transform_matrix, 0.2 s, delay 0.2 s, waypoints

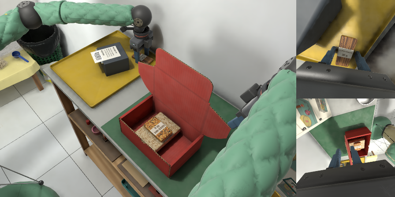R 767 -593 252, -1 34 -94, -100 -4 0, 30. L 918 -35 16, 0 0 -100, 97 23 0, 60. Base. Camera 374 -704 750, 42 48 -77, 75 -66 -1
right matrix: 0.035 -0.999 -0.015 0.767 -0.940 -0.038 0.340 -0.593 -0.340 0.002 -0.940 0.252; gripper: 0.030
left matrix: -0.229 0.973 -0.001 0.918 0.973 0.229 0.003 -0.035 0.003 0.000 -1.000 0.016; gripper: 0.060
base: 0.000 0.000 0.000

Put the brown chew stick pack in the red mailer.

left matrix: -0.229 0.973 0.000 0.917 0.973 0.229 0.002 -0.034 0.002 0.000 -1.000 0.016; gripper: 0.034
